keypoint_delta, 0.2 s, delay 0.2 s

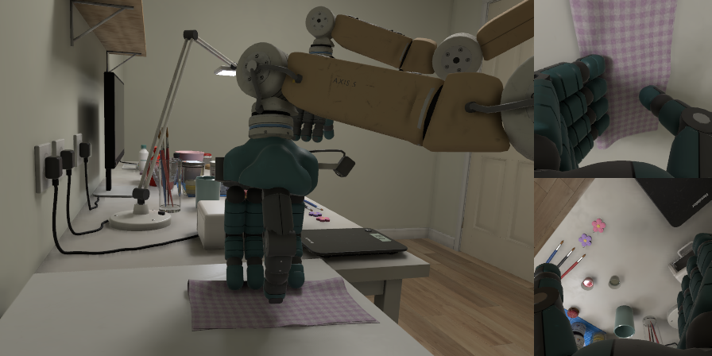R 128 26 1064, 0 100 0, -49 0 -87, 156, tips 0 -96 181, 43 93 184, 14 93 184, -14 93 184, -43 93 184. L 13 203 510, 4 98 -20, 16 -21 -97, 40, tips 0 35 180, 43 -31 184, 14 -31 184, -14 -31 184, -43 -31 184. Camera 276, 1 14 99, 100 -5 0

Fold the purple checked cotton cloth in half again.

R499500500501500500501500500 L500505501501499495500501503t500501500i500497500m500497501r500497500l500497500
